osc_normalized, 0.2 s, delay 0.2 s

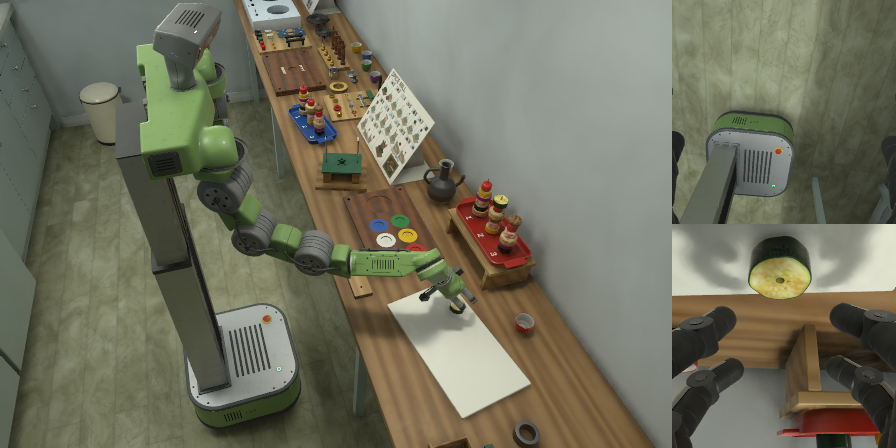R 687 -423 936, 57 9 -82, -15 99 0, 55, tips 18 -36 147, 18 35 147, -18 35 147, -18 -35 147. L 95 750 1008, 0 0 -100, 100 10 0, 126, tips 18 74 147, 18 -74 147, -18 -74 147, -18 74 147. Base. Camera 71 -1184 2141, 20 67 -71, 96 -29 0

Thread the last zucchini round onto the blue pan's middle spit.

[0.065, 0.007, -0.147, -0.001, 0.002, 0.015, 0.20, 0.000, 0.020, 0.000, 0.000, -0.021, 0.000, 0.000, -0.017, 0.000, 0.000, 0.017, 0.000, 0.000, 0.000, 0.000, 0.000, 0.000, 0.000, -1.00, 0.000, 0.000, 0.000, 0.000, 0.000, 0.000, 0.000, 0.000, 0.000, 0.000, 0.000, 0.000, 0.000, 0.000, 0.000]
